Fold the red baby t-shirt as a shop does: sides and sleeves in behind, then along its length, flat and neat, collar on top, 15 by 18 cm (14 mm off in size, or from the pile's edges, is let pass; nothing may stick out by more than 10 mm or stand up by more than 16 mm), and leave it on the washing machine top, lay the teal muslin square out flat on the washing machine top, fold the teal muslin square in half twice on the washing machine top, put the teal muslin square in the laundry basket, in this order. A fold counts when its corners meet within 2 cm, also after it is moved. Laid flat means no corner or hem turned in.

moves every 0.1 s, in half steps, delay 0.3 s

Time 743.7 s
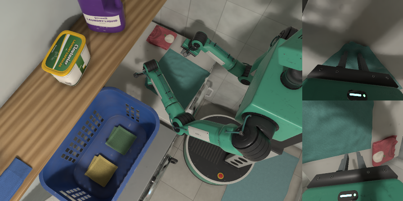C569 R548835456470594517419466548026e641822410 L497852412500600499498501600032e539799330

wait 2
L500504496500500500494
hold
L502506496498500500497
hold
L502504496500500500496
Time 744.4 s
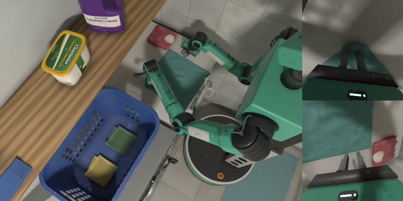C569 R548835456470594517419466548026e641822410 L497852413500600499498501600026e539799330

hold
L502506496500500498497
hold
L502504496498500500495
hold
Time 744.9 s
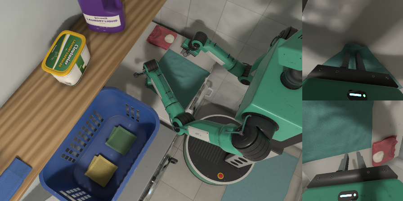C569 R548835456470594517419466548026e641822410 L497852413500600499498501600016e539799330

hold
L502506496
hold
hold
L500504496
hold
hold
L502506496
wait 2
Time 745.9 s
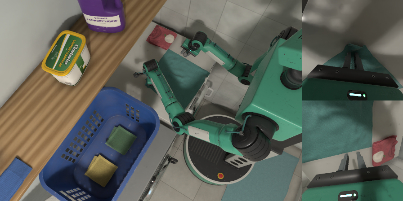C569 R548835456470594517419466548026e641822410 L497852413500600498498502600011e539799330

L502504496
hold
hold
L502506496
hold
hold
L500504496
hold
hold
L502506496
hold
hold
hold
L502504496
hold
hold
L502506496
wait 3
L500504496
hold
hold
L502506496
hold
hold
L502504496
hold
hold
L502506496
hold
hold
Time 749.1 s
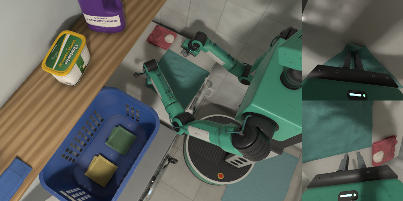C569 R548835456470594517419466548026e641822410 L497852413500600498498502600011e539799330

L500504496
hold
hold
L502506496
hold
hold
L502504496500500500494
L502504496500500500494
L502506496500500500494
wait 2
L500504496
hold
L502506496
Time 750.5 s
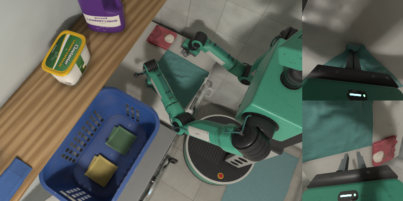C569 R548835456470594517419466548026e641822410 L497852413500600498498502600001e539799330

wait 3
L502504496
hold
hold
L500506496
hold
hold
L502504496
hold
hold
L502506496
hold
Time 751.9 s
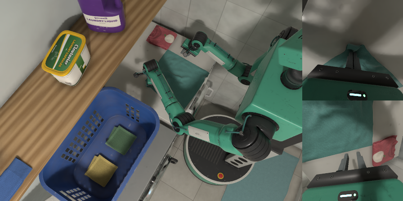C569 R548835456470594517419466548026e641822410 L497852413500600498498502600001e539799330

hold
hold
hold
L500504496
hold
hold
L502506496
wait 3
L502504496
hold
hold
L502506496
hold
hold
L500504496
hold
hold
L502506496
hold
hold
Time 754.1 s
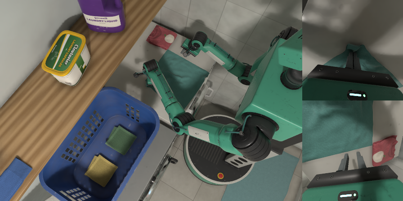C569 R548835456470594517419466548026e641822410 L497852413500600498498502600001e539799330

hold
L502504496
hold
hold
L502506496
hold
hold
L500504496
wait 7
L500498498
L502498496
L502494496502500502500
L502490496503500506500
L502486498503500512500
L502486498501500516500
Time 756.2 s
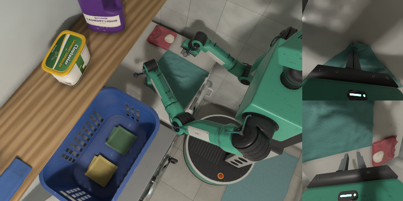C569 R548835456470594517419466548026e641822410 L497852412500600498498502600001e539799329

L502486498499500518500
L502488498499500518500
L504490498499500516500
L504492498501500514500
L502494498
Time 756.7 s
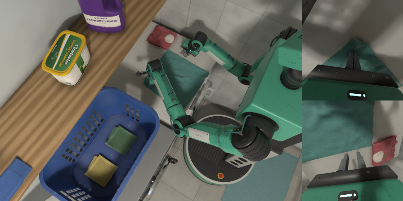C569 R548835456470594517419466548026e641822410 L498849412486599499498500600001e540801326

hold
hold
hold
L502496500498506498507
L500496498498512496510
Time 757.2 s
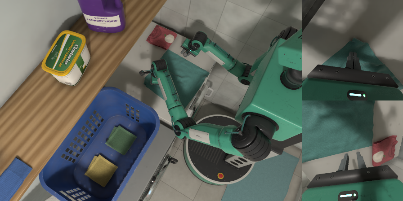C569 R548835456470594517419466548026e641822410 L498848412480598499498500600001e541802325

L500496498499518494500
L498496498499520494507
L498496498497522492500
L500496498497524492508
L500496498497526492500
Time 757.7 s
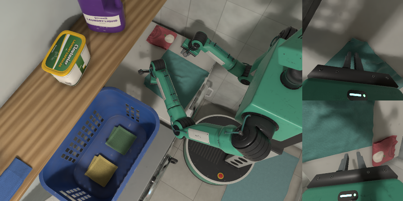C569 R548835456470594517419466548026e641822410 L498848413484599500511502599018e539801325

L498498498497528492506
L498498498497526490500
L500500500499526490505
L500502500499524492500
L500506500497522492503
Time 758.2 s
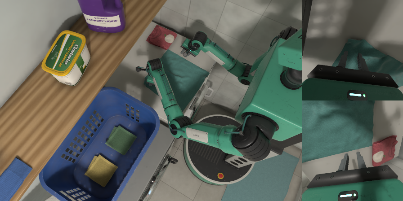C569 R548835456470594517419466548026e641822410 L497848412493600500535503594037e535798325

L500508500499518494500
L500506500498516496500
L500504498
L500500498500502498500
hold
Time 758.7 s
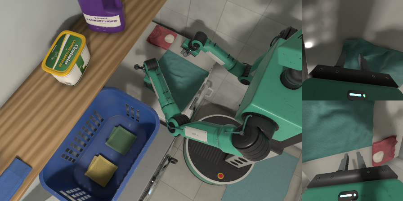C569 R548835456470594517419466548026e641822410 L497850413498600499550502587040e533796327

hold
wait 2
L502502498
L502504498
L502506498
L502508498
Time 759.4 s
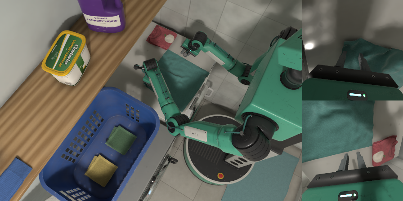C569 R548835456470594517419466548026e641822410 L497850413499600499551502586040e533795327

L502508498500502500500
L500506498
L500506498
hold
L502498498
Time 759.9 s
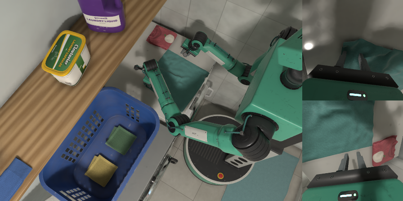C569 R548835456470594517419466548026e641822410 L497852413499600498551502586040e533796327

hold
L500498498
hold
hold
hold
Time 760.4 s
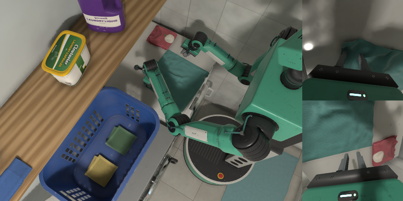C569 R548835456470594517419466548026e641822410 L497852413499600498551502586040e533796327

L502500498
L502502498
L500504498
hold
hold
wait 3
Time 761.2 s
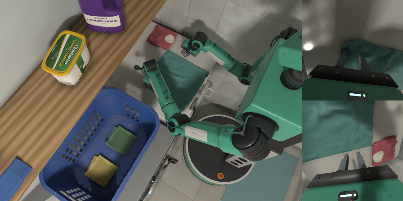C569 R548835456470594517419466548026e641822410 L497852413500600499552501586040e533795327

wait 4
L502504498502500500500
hold
hold
hold
L502502498
hold
hold
hold
L502502498500500500492
hold
hold
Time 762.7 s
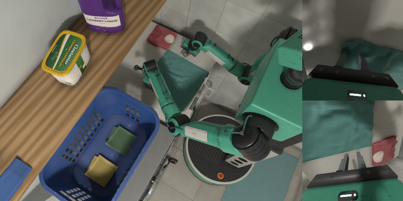C569 R548835456470594517419466548026e641822410 L497852413499600499552501586040e533796327

L500502496502500500497
hold
hold
L502504498500500500494
hold
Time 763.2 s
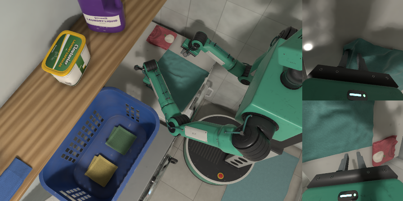C569 R548835456470594517419466548026e641822410 L497852413499600500552501586029e533796327

L502502498500500500497
hold
hold
hold
L502502498500500500493
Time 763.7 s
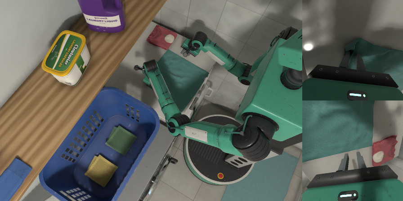C569 R548835456470594517419466548026e641822410 L497852413499600499551501586020e533796327

hold
hold
hold
L502502498502500498493
L502504498500500498493
L502502498500500500495
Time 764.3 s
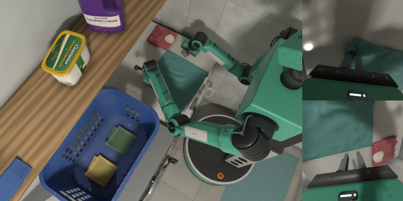C569 R548835456470594517419466548026e641822410 L497852413499600499551501586004e533796327

hold
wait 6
L500496498
L500494496
L500490496500498502500
L500488496502498504500
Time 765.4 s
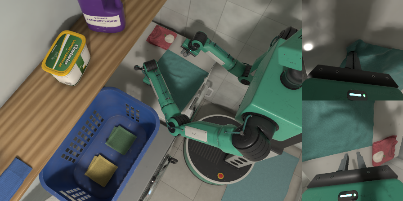C569 R548835456470594517419466548026e641822410 L497852413499600499552501586002e533796327

L500484496507498511500
L500484494513496517500
L499482494514494521500
L499484494516494521500
L498484496516496521500
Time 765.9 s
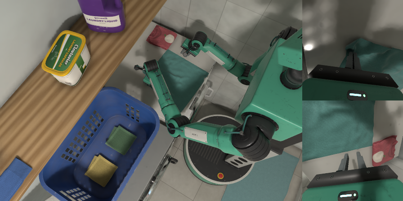C569 R548835456470594517419466548026e641822410 L496850412494600503550501587002e533798322

L498486496514496521500
L498486496512496519500
L498486498512496519500
L500488498511496515500
L500492498509496513500
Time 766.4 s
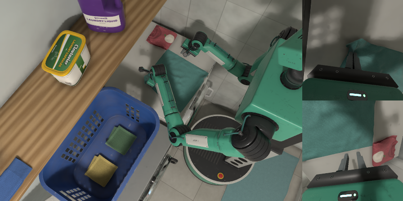C569 R548835456470594517419466548026e641822410 L496846411475596515546498589002e535803313

L500494498
hold
hold
hold
hold
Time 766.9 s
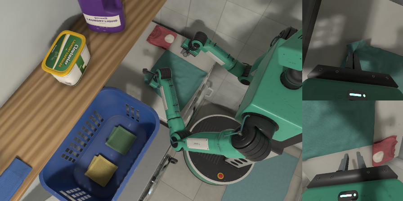C569 R548835456470594517419466548026e641822410 L495844411464591521544496590002e537805309

Le508504505
Le529516512
Le550526520
L500498500500500502500e560526527
Le564524529
L502500498e560520529
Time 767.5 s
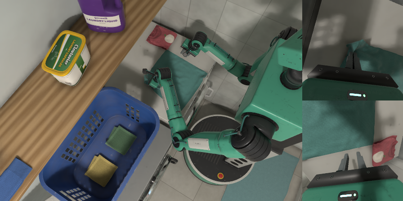C569 R548835456470594517419466548026e641822410 L495844411465591521544496590002e542808311

L502500496e537510519
hold
hold
hold
hold
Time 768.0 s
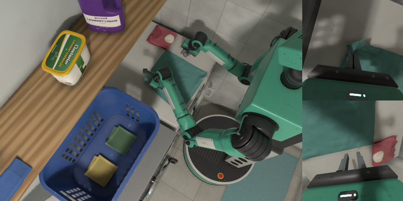C569 R548835456470594517419466548026e641822410 L495844411464591521544496590002e554812316

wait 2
L500498496
L499500492
L497502490
L495502488
L495500488500498498500
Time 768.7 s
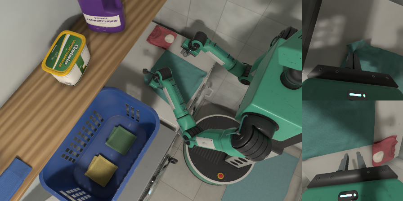C569 R548835456470594517419466548026e641822410 L495844411464591521544496590002e554812316

L495502488498498498500
L497502490498500498500
L495502492496502496500
L493500493497502494500
L490500495495500492500
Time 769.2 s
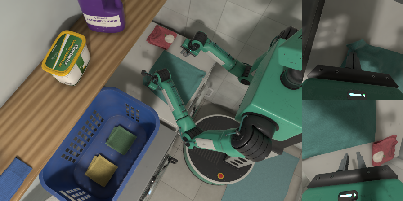C569 R548835456470594517419466548026e641822410 L493845408465592520544497590002e553812314

L492502495495500492500
L492502497495500492500
L492502497497502494500
L492502497495502492500
L496504496491502487500
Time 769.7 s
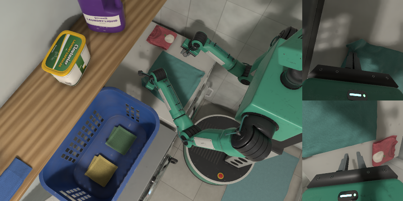C569 R548835456470594517419466548026e641822410 L491846407472595516544498590002e550810317

L500506498487504483500
L504508498488506481500
L506510499488506481500
L506510497488504481500
L506510497487504483500
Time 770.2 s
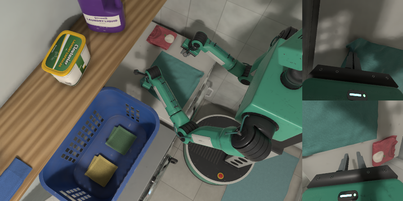C569 R548835456470594517419466548026e641822410 L490848407486599508548500588002e545806322

L506510497489504485500
L504510496493504491500
L502510498498502496500
L502508498
L502504498
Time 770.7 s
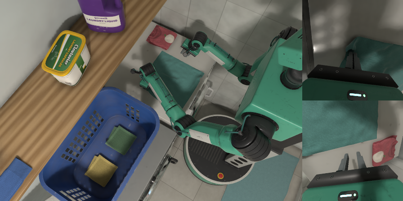C569 R548835456470594517419466548026e641822410 L491851407499600499551502586002e541801328

L500498498
L500498498
hold
hold
hold
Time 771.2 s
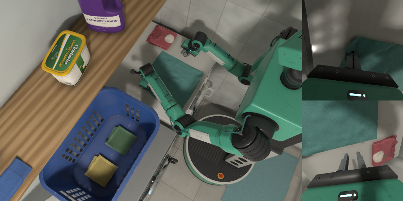C569 R548835456470594517419466548026e641822410 L491852407499600499551501586002e541801328

hold
L502498498500500500510
L500498496500500500508
L499498494500500500508
L497498492
L497498492500500500506
L499498492
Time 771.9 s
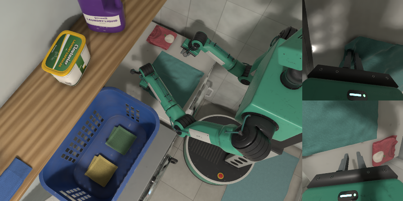C569 R548835456470594517419466548026e641822410 L491852406499600499551501586011e541801327

L499498492500500500506
L497500492
L497502492500500500506
L497502492
L499502492500500500506
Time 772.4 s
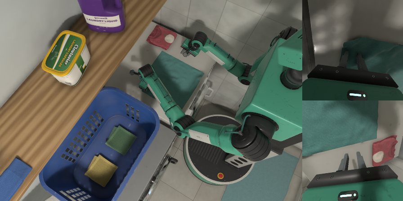C569 R548835456470594517419466548026e641822410 L490852405499600499551501586028e541802326

L497502492
L497502492
L499502492
hold
hold
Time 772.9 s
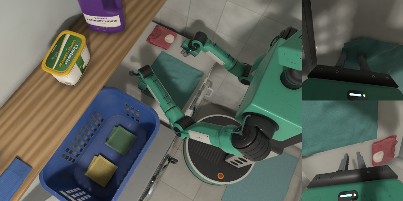C569 R548835456470594517419466548026e641822410 L489852403499600499551501586039e540802325

hold
R496500496500500498497 L502492496
R493500493 L502482496
R491502491498502496500 L500480498500494500500
R491502491498502496497 L500484500500488502500
R489502491 L500488500502484502500
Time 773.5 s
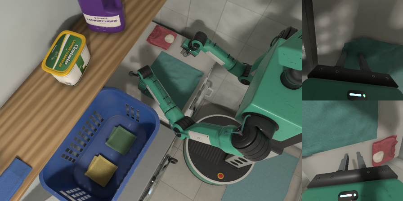C569 R547835456471594517419467548023e640822410 L489851403499600499551501586040e540802325

R489502491498500498500 L500488498502480500500
R489502489 L498488496502478500500
R489502489498500496497 L498490498502478500497
R489502489498500496500 L496492498502476500500
R489502489498500496500 L494492498502474500500
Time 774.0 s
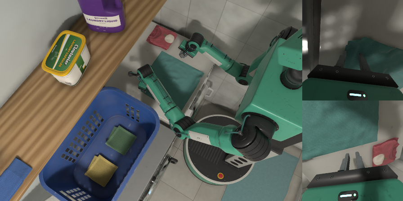C569 R544836454474595516418470549020e636821410 L489848403499600500539501592040e541802325

R489504489496500496500 L494492496502472502500
R489502489496500496496 L494492496502472502500
R489502487 L496494498502472500500
R487504487498500496500 L494494498502470500497
R487504487498500496500 L494496498502470500500
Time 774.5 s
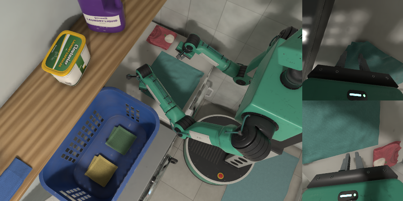C569 R540838451478597513417474550013e632820410 L487846402498600501514499599037e543803326

R487504489496500496497 L494498498502470500500
R489504487496500496500 L494498498500468500500e511498517
R489504487498500496500 L496498498500468500500
R489506487498500496500 L498498498500468500500
R487506487498500496500 L494498498500468500497
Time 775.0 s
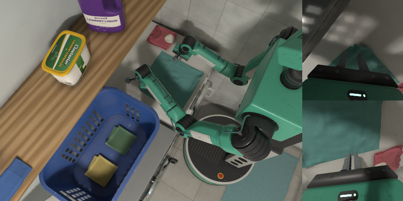C569 R537839449481598511416478550010e627819409 L485846402497600502489498599034e545803329

R487506487496500496500 L494498498500468500500
R487504487496500496503 L496498498502468500500
R489506489498500496503 L496498498502468498500
R489506487498500496494 L496498498500468498500
R489506487496500496500 L496496498500470500500
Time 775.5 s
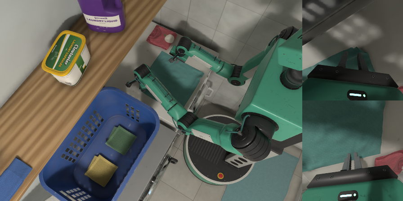C569 R533841445486599508415484551013e623818408 L484846402497600501457498590031e547802332

R489506487496500496495 L496498498500470500500
R491506489 L496498500500470498500
R491506489498500498500 L496498500500470498497
R493506489498500496500 L498498498502472500500
R493506489498500496500 L498498496502472500500
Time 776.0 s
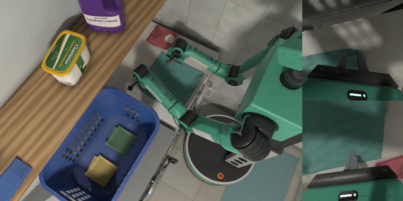C569 R530843443490599506415488551000e619817407 L482846402498600501436498577031e548801335

R493506489498500496500 L498498496500472500500
R493506491 L498498498500472500500
R493506491498500498500 L498500500500474498500
R495506492496500498500 L498502498500476498500
R497506492 L498502498500478500500
